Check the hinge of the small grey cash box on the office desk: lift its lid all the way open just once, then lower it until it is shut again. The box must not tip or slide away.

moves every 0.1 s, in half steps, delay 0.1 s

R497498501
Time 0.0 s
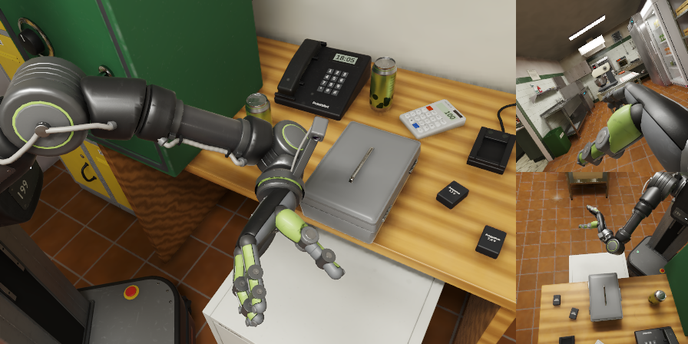C547 R498607306548521415417478448084t516498613i525600610m507602614r489602610l471598591e432570348

R498502517495492504500t500505500i500496501m500495500r500496501l501497502
R497510539490480510500
R495516559484470516500m500495500
R495516563483468518500t500504500m500496500r500496500l500497501
R495516563483468518500t500503500l500498501e484490521
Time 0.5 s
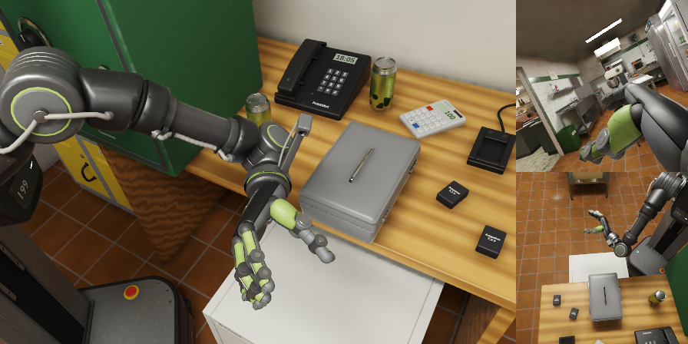C547 R498610314559519421428467439078t516503613i525596611m506597614r489598611l471595592e430569352

R496514562484468516500t500501500i500504499m500499500e490490510
R496516562484466516500t500511500i500498500m500497500e494492503
R497514560481468517500t500501500i500501500m500499500l500501499e493494505
R494514561481468517500i500498501l500499500e495494502
R496514562483468518500e492494507
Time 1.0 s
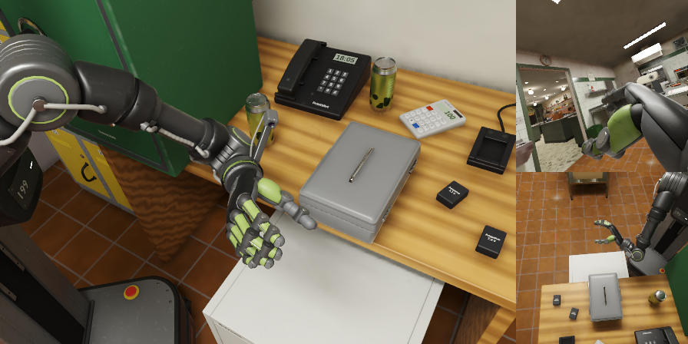C547 R498614330576519438454448428070t516509614i525597611m506594614r489595611l471593593e427567356

R496514562484468516500i500498501l500502500e493494505
R496514562483466518500t500503500i500499500m500499500l500501500e495494502
R497512560483468518500t501516499i500494501m500496500l500500501e494492503
R498512558484468516500t500499500i500499500m500501500e496494498
R497514560484468516500i500501500m500501500e496494498
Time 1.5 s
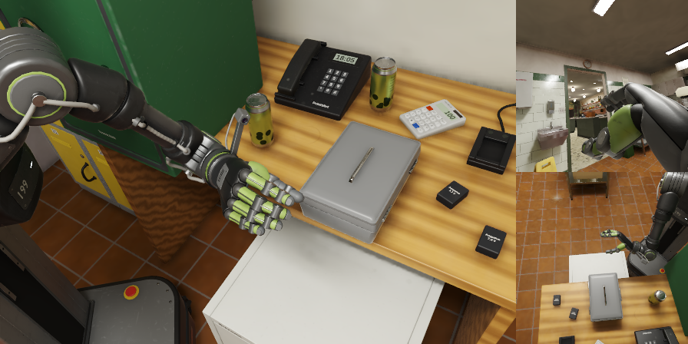C547 R498618346587525458485432428062t517514613i525591612m506592614r489595611l471594593e425565357

R497514560483468518500e496494498
R499514561483466518500e498494495
R499514561483466518500e497494496
R499516561484466516500e498496495
R500516559484468516500e503496490
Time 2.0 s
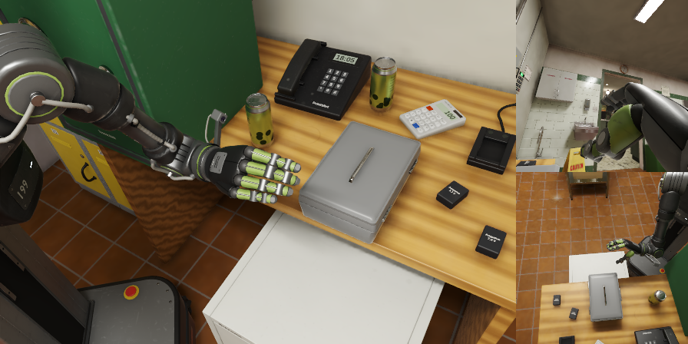C547 R498622362592535480517422439071t516506614i525593612m506594614r489595611l472591594e425564356

R500516559483468518500e507498483
R502518558483466518500e506496481
R502518558483466518500e500496491
R502518558484468516500e495494502
R503518561484468516500e498496495
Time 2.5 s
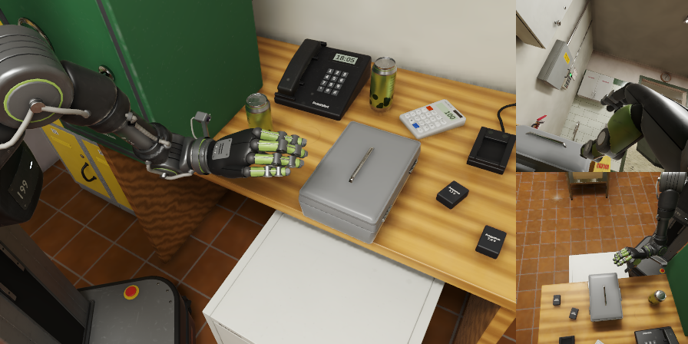C547 R499628378588548500544420460072t516506614i525593612m506594614r489595611l472591594e425563353

R503520561483466518500e505498482
R501514544486474513500e505498482
R501506519
hold
hold
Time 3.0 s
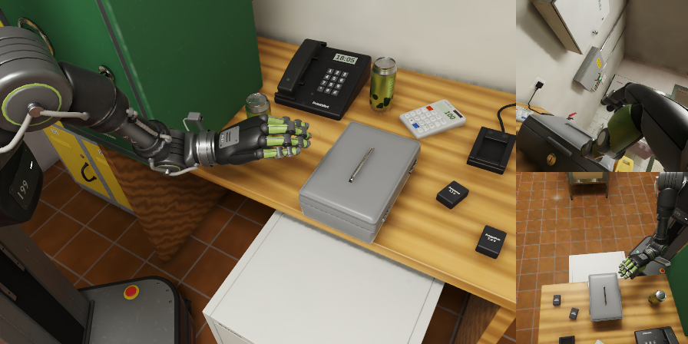C547 R499632389581557512558422478072t516506614i525593612m506594614r489595611l472591594e426563351

R498498499
hold
hold
R497496501
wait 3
R526532503504500500500
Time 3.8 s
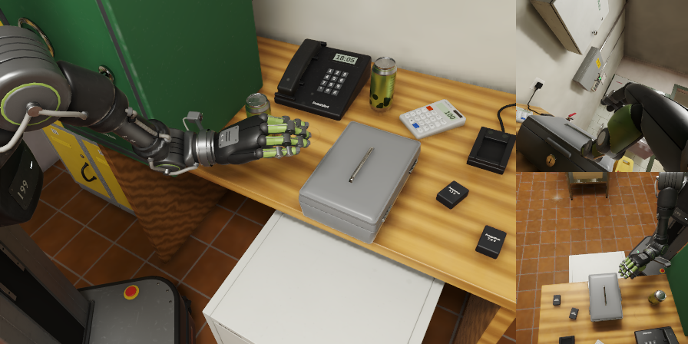C547 R499631388581557512558422478072t516506614i525593612m506594614r489595611l472591594e426562351

R553564506506498501500
R566580509504498500500
R559572509504500500500e537580507
R542554507503500499500e532568492
R530536503e521548491
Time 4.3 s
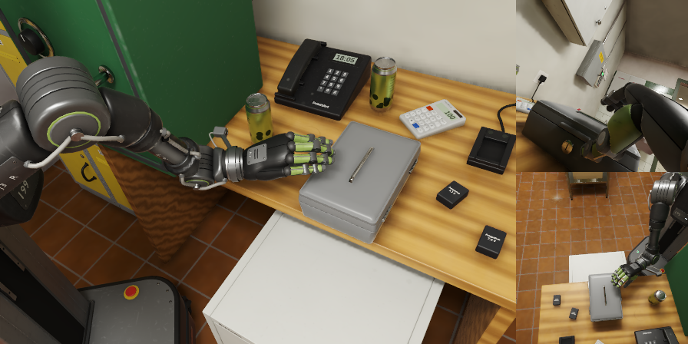C547 R511645390581557514559423475072t516506614i525594612m506594614r489595611l472591594e433576353

R515516501
R504506502
hold
hold
hold
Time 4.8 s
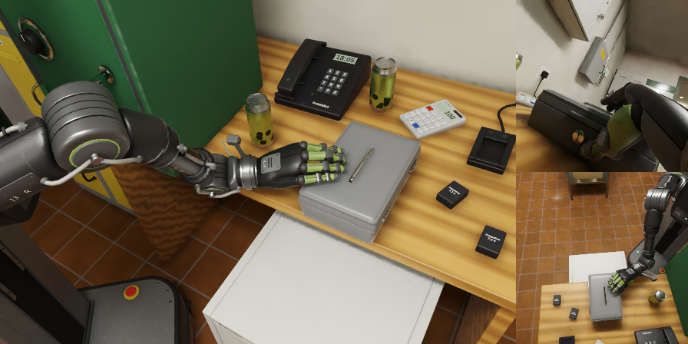C547 R515650390581557514558423475072t516506614i525594612m506594614r489595611l472591594e436583353

R523408487
R539334478
R529352480
R508436490t500505500
Rt500505500
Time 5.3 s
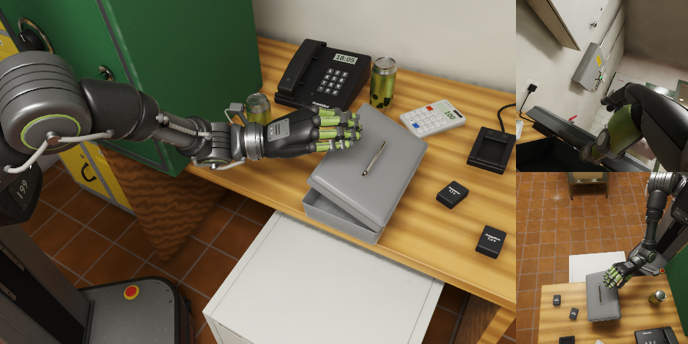C547 R520627387581557515559423475075t516503613i525594612m506594614r489595611l472591594e431568346

Rt500504500
Rt500501500
hold
R495504504t500498500i500501500m500502500r500501500l500502499
R482528515496498495500
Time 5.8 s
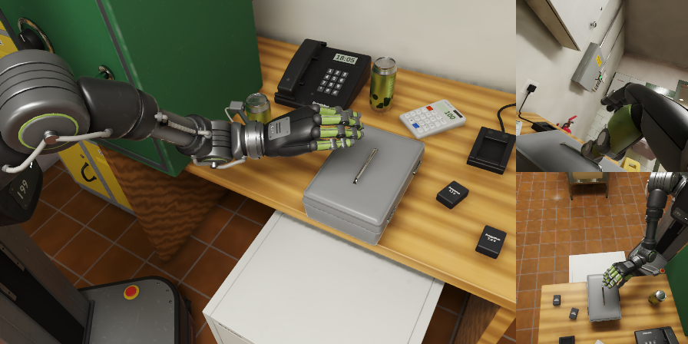C547 R521627387581557514558423475071t516507613i525594612m506594614r489595611l472591594e431567346

R468556526491496491500t500498500l500502499
R467574527491496488500
R476578523491496488500
R491570516493496492500e520570518
R503560506495498493500e522568498
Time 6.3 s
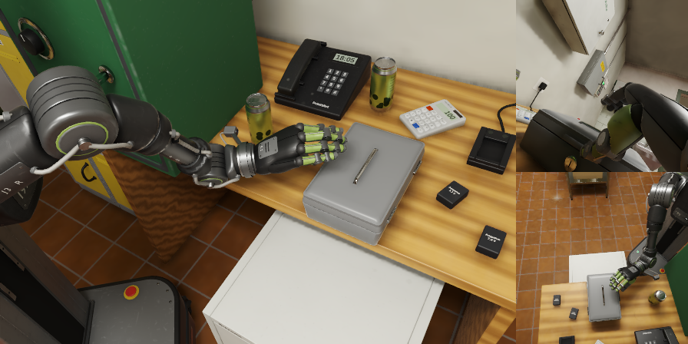C547 R515643392585551513553417482074t516505613i525594612m506596614r489596611l472592594e434578353

R510544499e516554495
R509532496498500499500
R505514496
R500504500
hold
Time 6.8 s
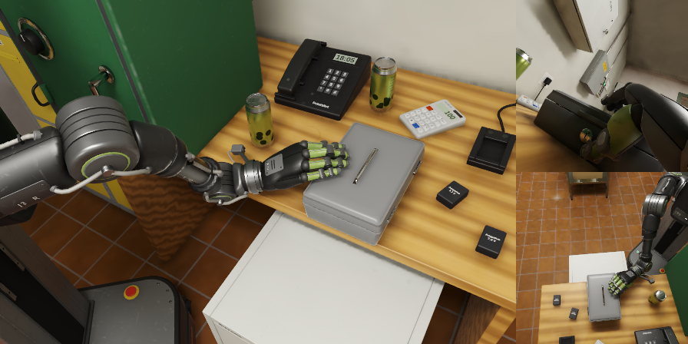C547 R517651392586549513551415484074t516505613i525594612m506596614r489596611l472592594e437589353

hold
hold
R522394485e493424462
R546296470e473360433
R560296457509502509500
R563380452515502522500t500505501
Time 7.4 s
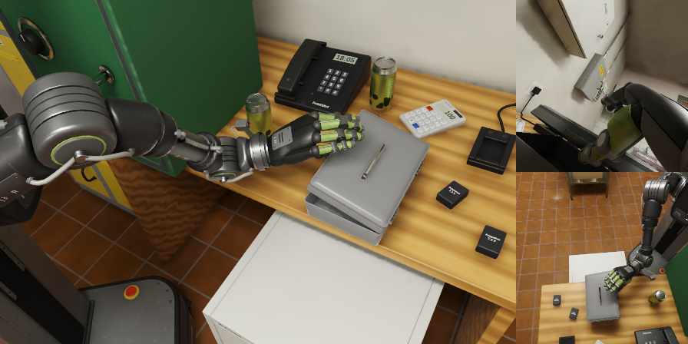C547 R523627388586550513551416484079t516500613i525594612m506596614r489596611l472592594e435576347

R549452465514502521500t500505501
Rt500505501
R504498497t499505501
Rt499504500
Rt499504500
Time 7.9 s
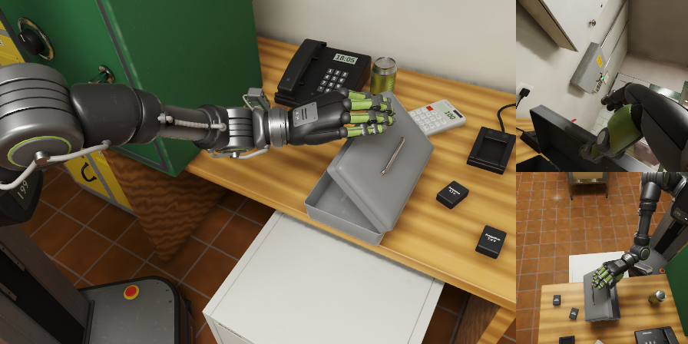C547 R531618383580558516560424477075t517504614i525594612m506596614r489596611l472592594e432567338

hold
hold
R509494484508500511500t499500500i500496501m500496500r500494500l500496502
R517492468516502525500t500499500i500491502m500490500
R518490459525504530500t500505500i500498500m500499500l500497501
R510496465527506526500t500519499i500495501m500499500
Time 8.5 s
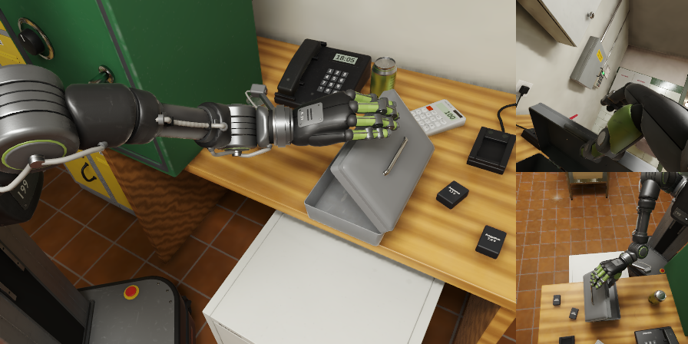C547 R533617380575564518566430473071t517505613i525591612m506592614r489591611l472589595e431566335

R508498465528508524500t501536495i499490501m500497500
R508498468528508524500t503543489i499484500m500491500
R508498468529508525500t503533490i499486500
R507500470528508524500t499483503i501504500m500497500r500495500l500499501
R507502470528510524500t497470507i501510500
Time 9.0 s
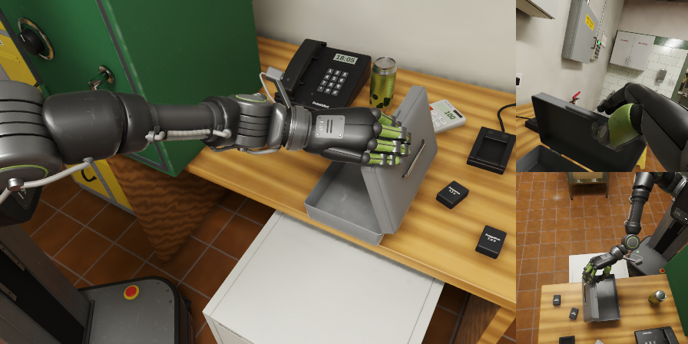C547 R535617371561573532577456454020t519544607i524574613m506585614r489590611l472586596e430564327

R507508470528510524500t497465506
R510506469528510524500t499486501
R509508471528510524500t500497500
R511508472528510524500t500503500
R512508474528508524500
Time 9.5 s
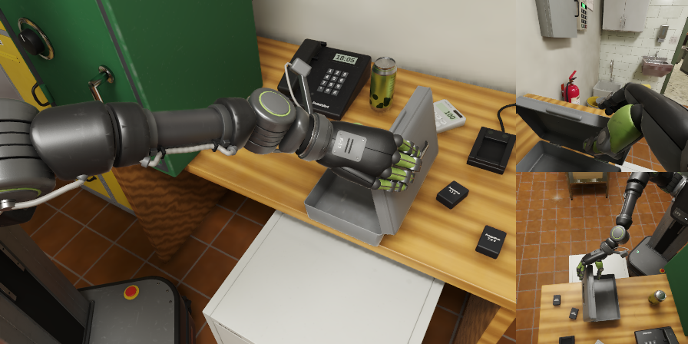C547 R537619364549575544579483441055t516513614i525583614m506584614r489585611l472585597e430565322

R514510478528508524500
R516512479529510523500
R518514480530510521500
R518514480531508519500
R518514480533508516500
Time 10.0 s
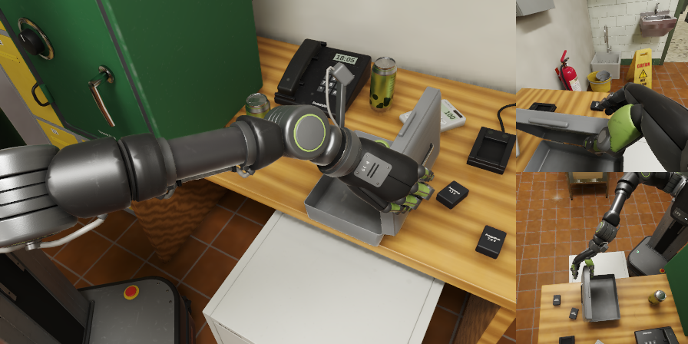C547 R542622358537570561573519434052t516516614i525583614m506584614r489585611l472585597e434574317

R517516482531508515500
R518514485527508508500
R515514490523508504500
R512512491520508502500
R510510494518508501500r500498501
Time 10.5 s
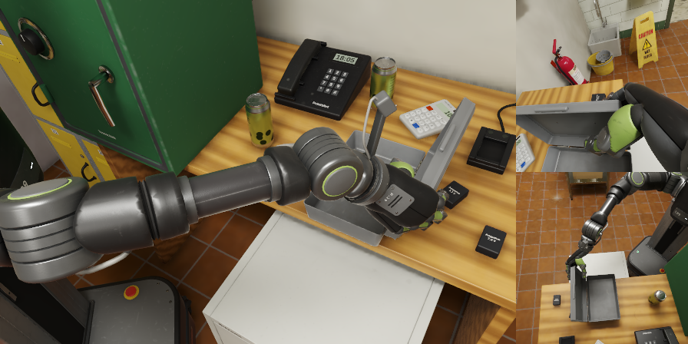C547 R547626353535556575565543437052t516516614i525584614m506584614r489585611l472585597e437585315

R510508494516506500500r500499500
R509508496513506500500
R505506496509504500500
Rr500501500
hold
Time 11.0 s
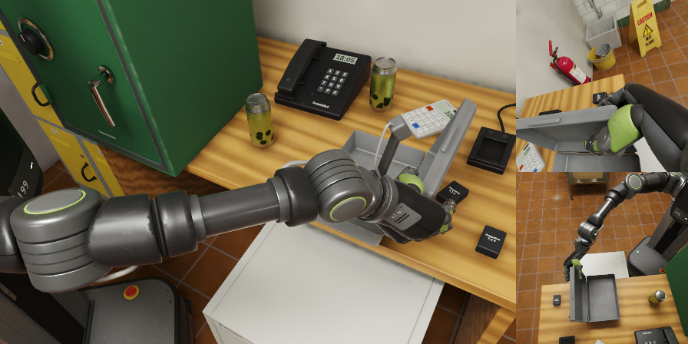C547 R550629352539546580561552440052t516516614i525584614m506584614r489584611l472585597e438590315

hold
hold
hold
R498496504
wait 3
R485486510485494499500
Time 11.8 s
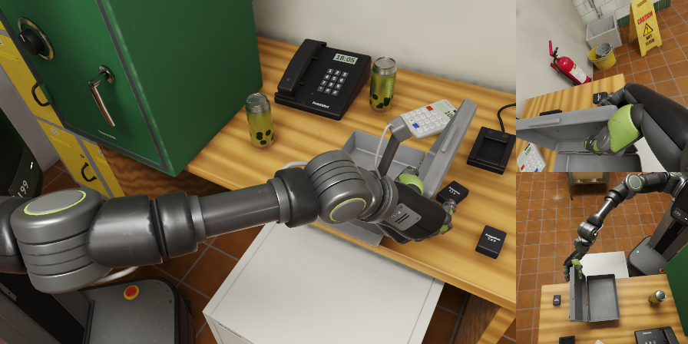C547 R550629352539546580561552440052t516516614i525584614m506584614r489585611l472585597e438590315

R475476516470488497500
R470470522461486497500
R467474523461488497500l500499501
R467476527463488496500l499500500
R464478528463486493500r500498500
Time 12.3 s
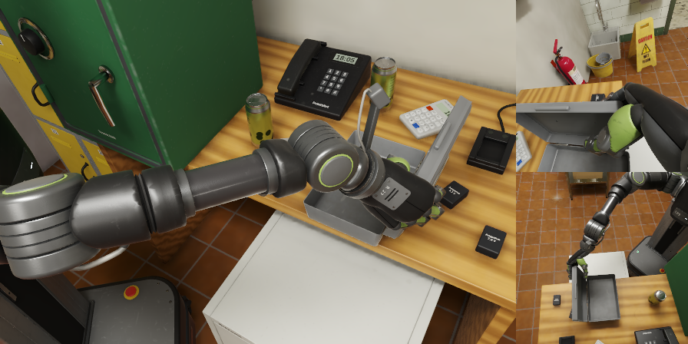C547 R545625355534563570568536435052t516516614i525584614m506584614r489586611l472585597e436581315

R469482531466486488500l500501500
R475484534468486480500r500497500
R480486537471486477500r500497500e485456524
R481488542471486477500r500497500
R480492544471486477500
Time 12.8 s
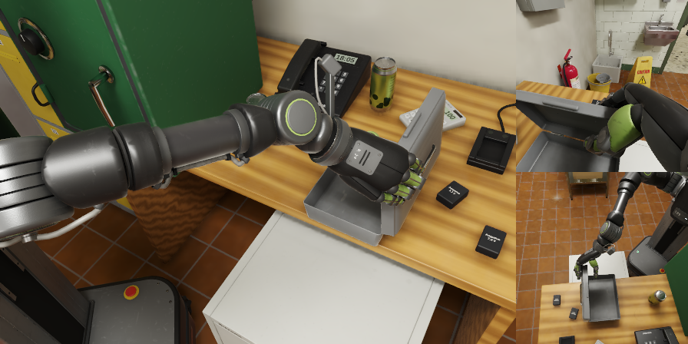C547 R538621362536577553578507438052t516516614i525584614m506584614r489585611l472585597e432570319

R480496546470486476500r500500501
R480498544471486475500r500501500
R480500544471486475500
R480504544472486476500
R480508546472488476500
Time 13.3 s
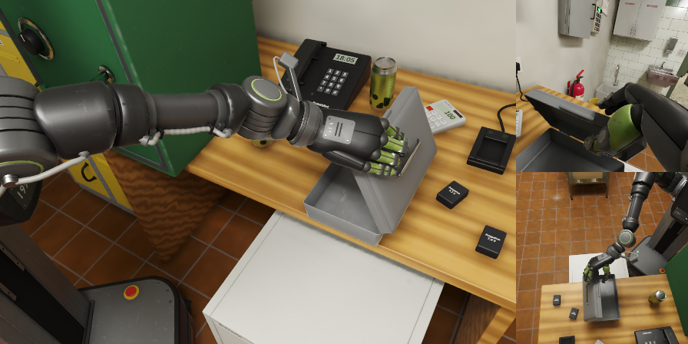C547 R534620373547580537583474450052t516516614i525584614m506584614r489584611l472585597e429562329

R477512547472494471500
R472520546474498468500
R466526541478500465500
R465530531480500466500
R464534524477500467500t501502499
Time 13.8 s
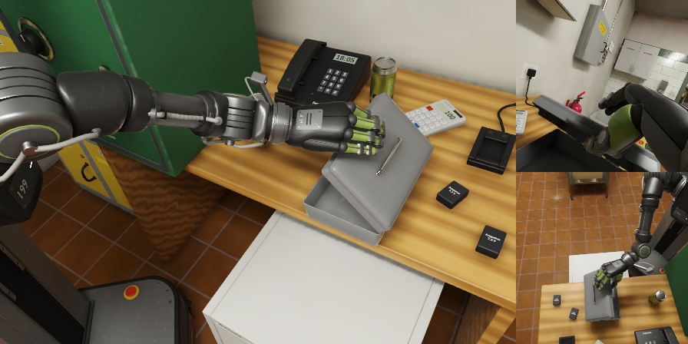C547 R528625383565573522575444464053t516515614i525584614m506584614r489584611l472585597e430564340

R464538524479500468500t501503499
R467546523486500476500
R472554519492500486500t501504500
R479550514
R484544509498500499500t502504500
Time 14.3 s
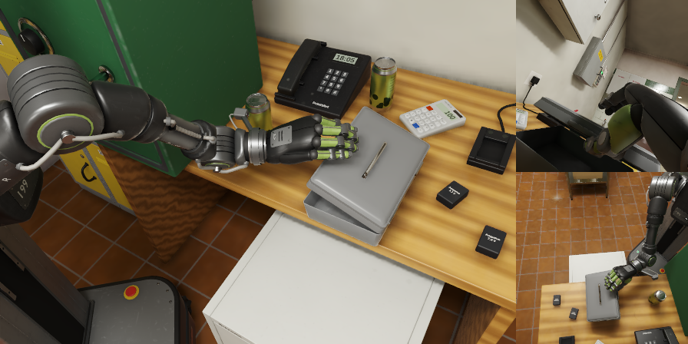C547 R520636389580558512559424475054t516514613i525584614m506584614r489584611l472585597e433573351

R487536507
R488534505t502504500
R492532502
R495528502
R497520501
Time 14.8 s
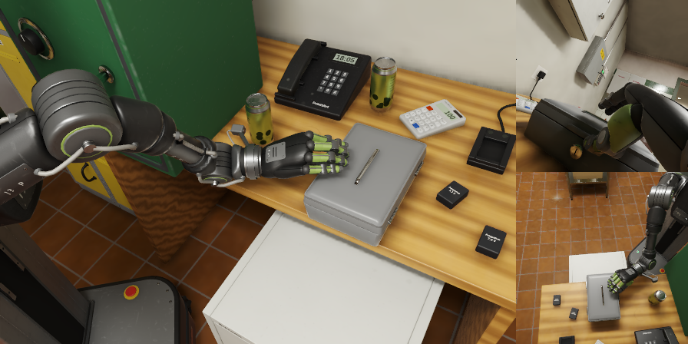C547 R518646391581558511559423475051t518517613i525584614m506584614r489584611l472585597e434580354

R499508502t499499500
Rt499498500
hold
Rt499498500
R493498501t499494500i500505499m500505500r500505500l500504499
R485496503t499488500i500510498m500510500r500509500l500507497
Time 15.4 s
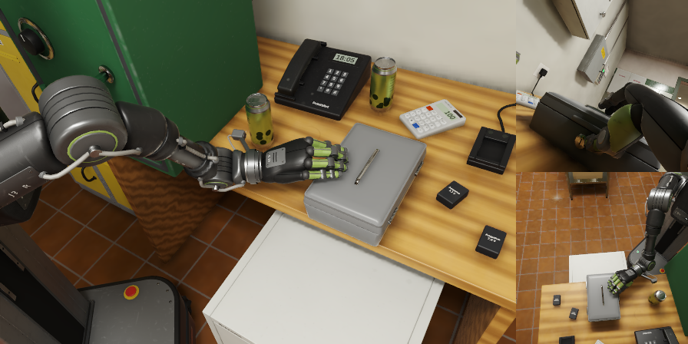C547 R517649391580558511559423475051t517517613i525584614m506584614r489584611l472585597e435582355

R477490504t500484500i500515497m500515500r500514500l499511495
R476484503t500485500i500515496m500513500r500513499
R476474498m500509500l499508496
R474460493
R471440486
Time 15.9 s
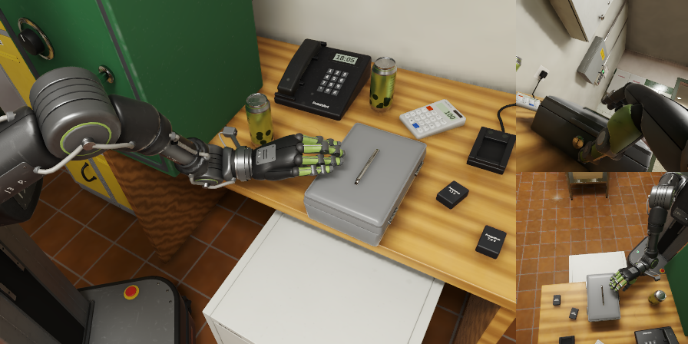C547 R513646391580558511559423475083t516499613i525596611m507601615r489601610l471595592e434578354

R467418477r500501500
R464404469
R462400465
R463402464
R464402462e441432438
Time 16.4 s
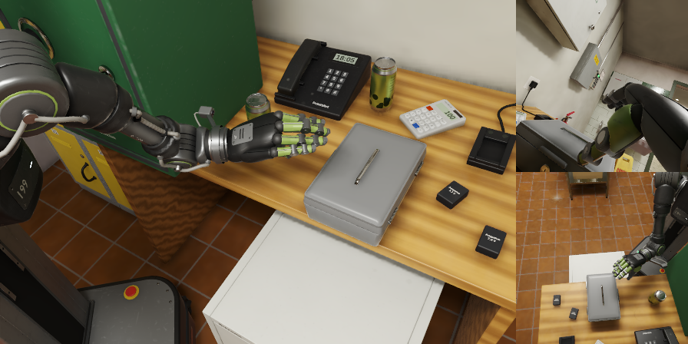C547 R504626385580558511559423475084t516498613i525597611m507602615r489601610l471597591e425560346

R472424469
R484460484
hold
hold
hold
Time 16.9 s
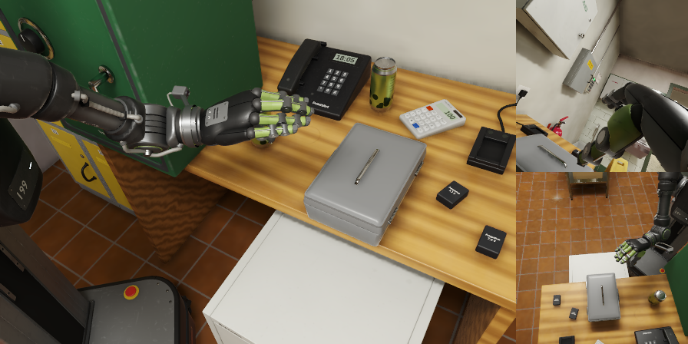C547 R499611379580558512559423475084t516498613i525597611m507602615r489601610l471597591e415549336

hold
hold
hold
R502500501
hold
hold
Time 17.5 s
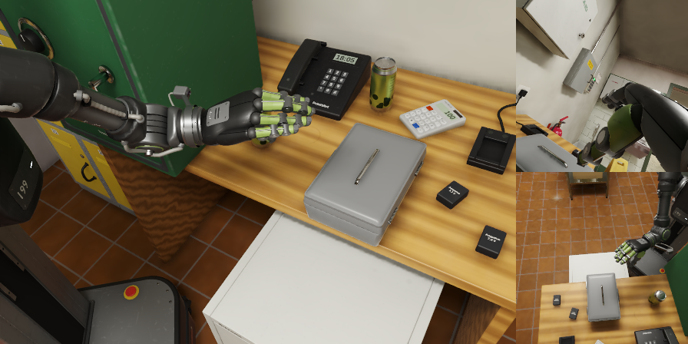C547 R499611379580558511559423475084t516498613i525598610m507602615r489601610l471597591e416549337

hold
hold
hold
hold
hold
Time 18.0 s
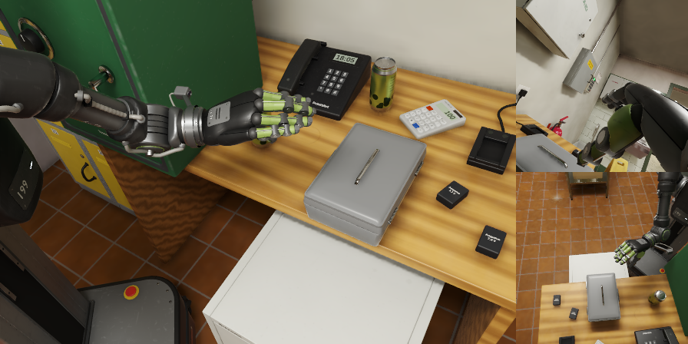C547 R499611379580558511559423475084t516498613i525598610m507602615r489601610l471597591e416549337

hold
hold
hold
hold
hold
